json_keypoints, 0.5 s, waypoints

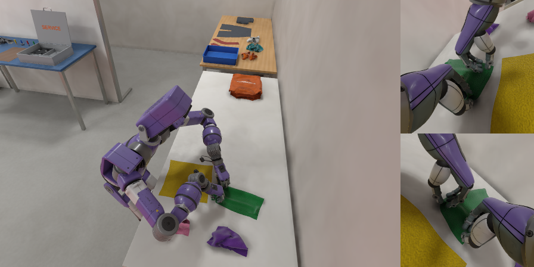R 445 50 815, 2 2 -100, 88 48 2, 7, tips 16 38 122, 21 59 125, 4 62 124, -12 59 121. L 439 143 816, 3 -2 -100, -82 57 -3, 8, tips 15 -38 122, 21 -61 124, 4 -61 124, -12 -58 122. Base. Camera 659 -687 1956, -30 69 -66, 91 41 2
{"right": {"points": [442.7, 47.8, 934.7, 433.0, 43.3, 814.4, 456.8, 56.3, 815.0], "thumb": [16.1, 38.5, 122.2], "index": [21.3, 59.5, 124.6], "middle": [4.2, 61.7, 124.3], "ring": [-12.2, 58.5, 121.4]}, "left": {"points": [436.0, 145.4, 935.6, 427.8, 151.1, 815.2, 450.7, 135.4, 816.2], "thumb": [15.4, -38.1, 121.6], "index": [21.3, -60.6, 124.3], "middle": [4.2, -61.3, 124.4], "ring": [-12.4, -57.9, 121.6]}, "base": [0.0, 0.0, 0.000]}

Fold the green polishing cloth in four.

{"right": {"points": [440.6, 46.6, 930.6, 435.1, 44.0, 810.3, 452.7, 53.6, 811.0], "thumb": [19.1, 66.5, 108.8], "index": [20.0, 41.7, 117.5], "middle": [4.2, 50.5, 120.7], "ring": [-12.2, 56.0, 121.4]}, "left": {"points": [433.9, 147.2, 931.5, 430.0, 149.7, 811.2, 446.5, 138.4, 812.1], "thumb": [19.5, -65.5, 109.1], "index": [19.9, -41.7, 117.1], "middle": [4.2, -51.2, 120.4], "ring": [-12.4, -56.4, 121.6]}, "base": [-0.1, 0.1, 0.000]}
